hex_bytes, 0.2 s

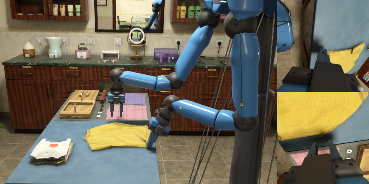R -112 581 1444, 0 100 0, -100 0 -2, 39. L 65 618 1170, -42 91 -1, -91 -42 -1, 2. Base. Camera 644, 1 30 95, 100 -2 0

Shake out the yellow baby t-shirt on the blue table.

80A81080980D7FD800933800800800800800800FFF800800800
